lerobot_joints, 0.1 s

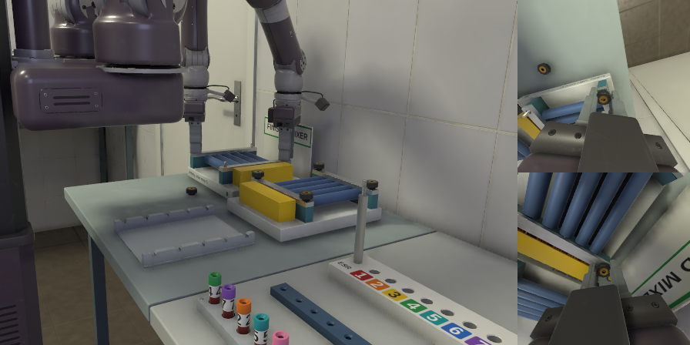R joints -31 63 16 57 0 44 -102, 503 80 83, 0 0 -100, 73 68 0, 24. L joints 12 29 38 112 67 0 75, 334 244 83, 1 0 -100, 44 90 0, 25. Torso joints 838. Base. Camera -159 -872 339, 51 82 -25, 86 -52 3
{"right_j1.pos": -31.2, "right_j2.pos": 62.8, "right_j3.pos": 16.4, "right_j4.pos": 57.1, "right_j5.pos": 0.0, "right_j6.pos": 43.6, "right_j7.pos": -102.0, "right_grip.pos": 26, "left_j1.pos": 11.6, "left_j2.pos": 29.4, "left_j3.pos": 38.1, "left_j4.pos": 111.9, "left_j5.pos": 66.8, "left_j6.pos": 0.3, "left_j7.pos": 75.3, "left_grip.pos": 27, "t1.pos": 837.6, "forward.pos": 0.0, "left.pos": 0.0, "turn_left.pos": 0.0}

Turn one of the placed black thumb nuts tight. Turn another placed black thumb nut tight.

{"right_j1.pos": -31.3, "right_j2.pos": 62.4, "right_j3.pos": 16.8, "right_j4.pos": 57.5, "right_j5.pos": -0.2, "right_j6.pos": 42.8, "right_j7.pos": -119.3, "right_grip.pos": 20, "left_j1.pos": 11.4, "left_j2.pos": 29.2, "left_j3.pos": 38.2, "left_j4.pos": 112.0, "left_j5.pos": 75.4, "left_j6.pos": 0.2, "left_j7.pos": 83.8, "left_grip.pos": 19, "t1.pos": 837.6, "forward.pos": -0.2, "left.pos": 0.0, "turn_left.pos": 0.0}
